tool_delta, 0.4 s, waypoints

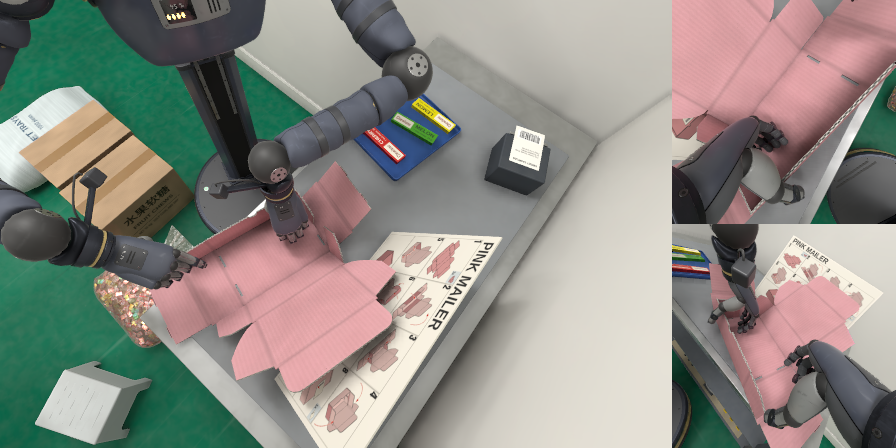R -257 646 159, 14 98 17, 95 -8 -31, 50, tips 15 2 124, 15 90 125, 6 43 75, -10 40 66, -21 39 60. L -83 728 281, -12 91 40, -34 -41 84, 65, tips 15 -1 124, 20 -80 125, 4 -83 125, -12 -83 122, -28 -85 109. Camera 1617, 6 94 34, 100 -7 0

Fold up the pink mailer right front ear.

R503495522492511517497t497502499i500500499m500500500r500500500l501500501 L499500514498498500504t500498501i501493501m500495501r500500500l500500500
